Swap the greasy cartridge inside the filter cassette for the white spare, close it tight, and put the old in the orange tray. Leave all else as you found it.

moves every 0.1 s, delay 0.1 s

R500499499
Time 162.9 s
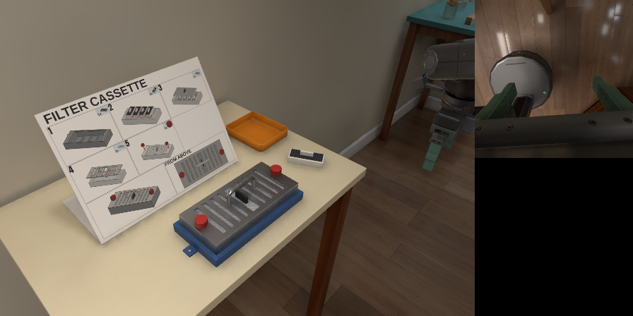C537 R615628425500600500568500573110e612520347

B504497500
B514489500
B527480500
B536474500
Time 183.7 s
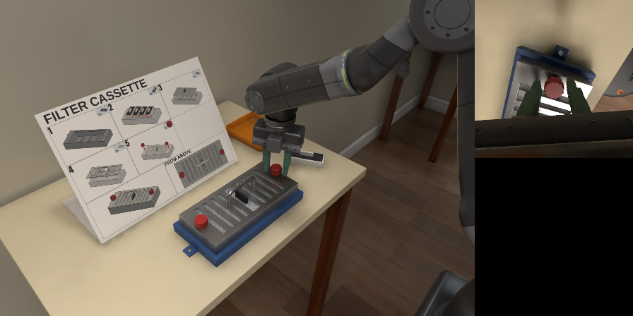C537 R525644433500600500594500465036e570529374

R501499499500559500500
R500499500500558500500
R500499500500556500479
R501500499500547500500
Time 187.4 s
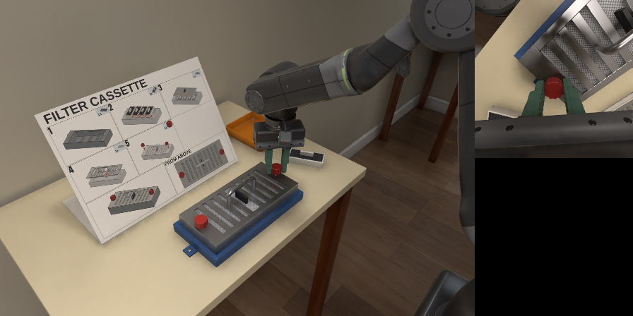C537 R525643433500600500401501489025e570529374

R501498500500484500500
hold
R500499499
hold
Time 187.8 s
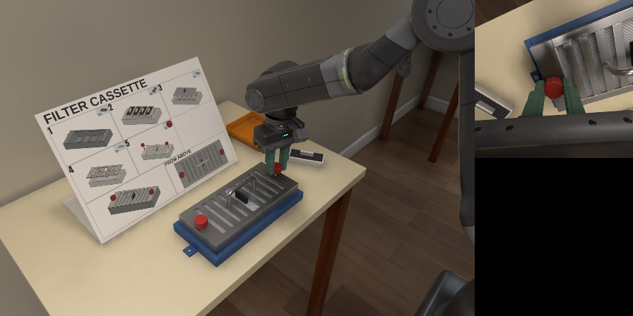C537 R525643433501600500412501452025e571529374

hold
hold
R500488500500503501500
R499478501500509501500
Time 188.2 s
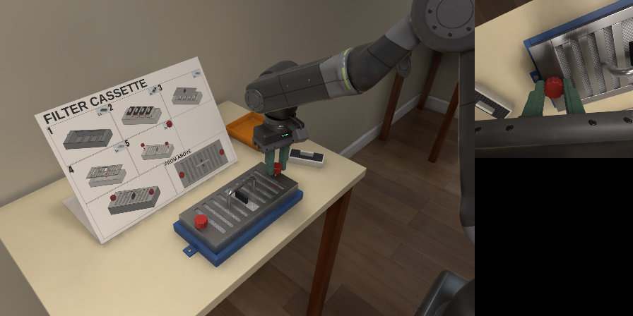C537 R525643433501600500412501452025e570529374

R495481505500525500500
R490491508500541500500
R488498510500548500500
R489501510500549500500
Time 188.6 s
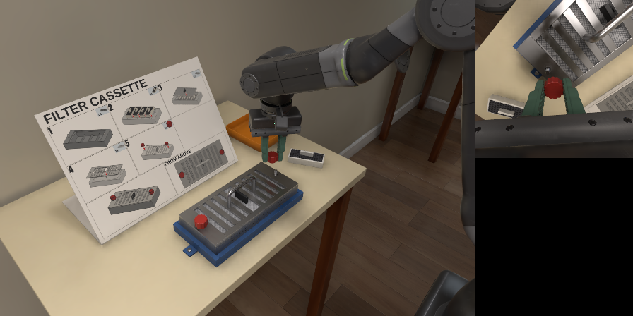C537 R521636435500600500400500497025e571528373

R489504509500549500500
R489504509500548500500
R488504510500548500500
R489504510500549500500
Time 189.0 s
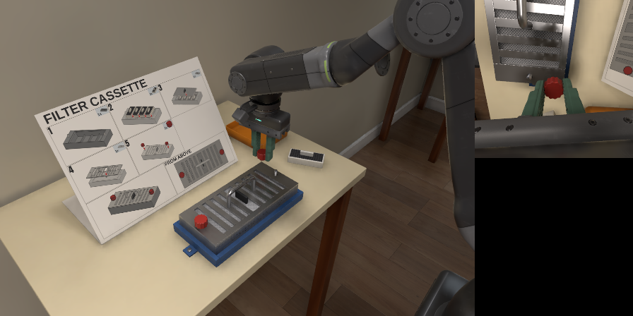C537 R516637440500600500425500566025e567532377

R489504509500549500500
R489504509501549500500
R489505509501548500500
R489507509500548501500
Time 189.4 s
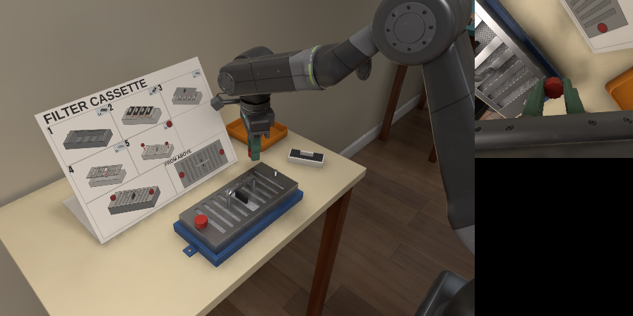C537 R511640445501600500490500600025e562536381

R489510510500548501500
R489513510500546500500
R491517507500537500500
R494519504500527501500
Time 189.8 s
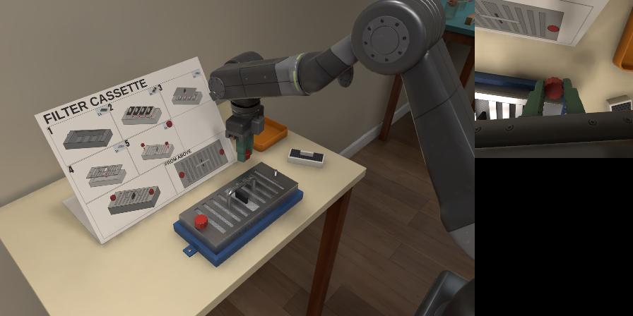C537 R506645449501600500557500582025e557541385

R497517502501515501500
R500515500
R501514499500500500500
R501513499
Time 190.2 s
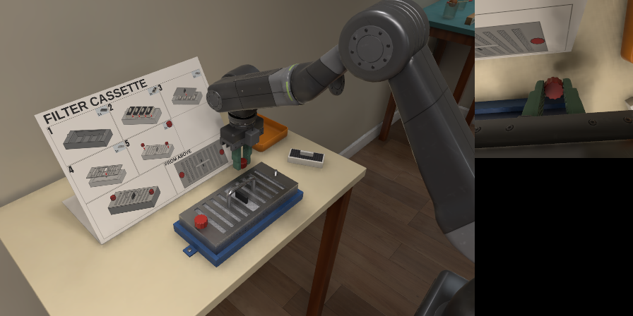C537 R504653450500600500571500570025e554545388

R501511500500500500500
R501507500
R501503499
R501501499500500500517
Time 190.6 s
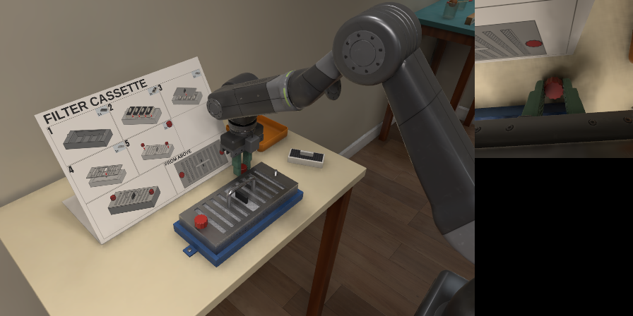C537 R504657450500600500571500570025e552547389

hold
R500500500
hold
hold
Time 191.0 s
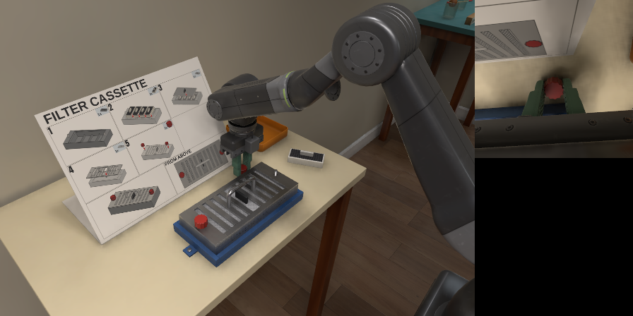C537 R504658450500600500571500570025e552548389

hold
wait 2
R501488499
R500476498500502500500
R497467489500512500500
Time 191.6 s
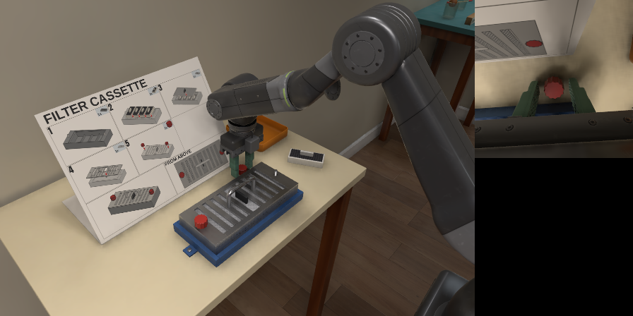C537 R504656450500600500571500570042e553547389

R493465478500523500500
R488467467500535500500
R485472459500544500500
R484474456500548500500
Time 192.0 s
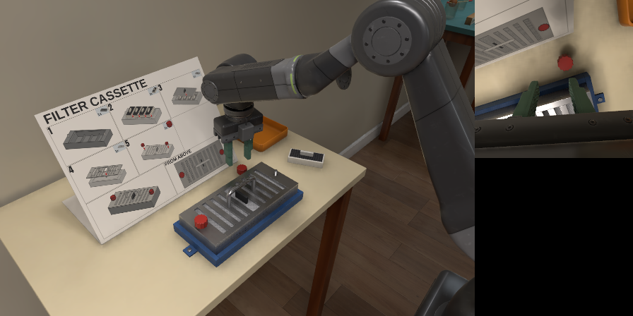C537 R501642441500600500591500542042e556540381

R485475455500549500500
R485481455500549500500
R484488456499549500500
R484493456499549501500
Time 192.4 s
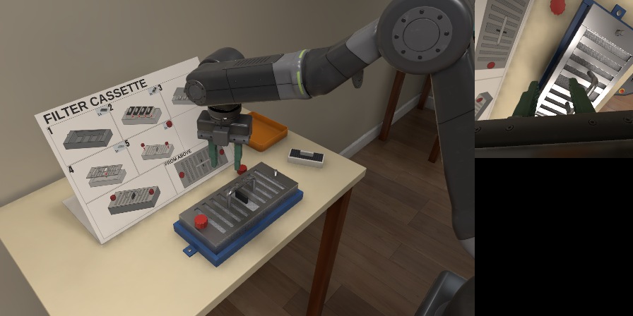C537 R494632421500600501595500470042e558533368

R484497456500549501500
R485498456500548500500
R486501459500545500500
R488503467500537500500
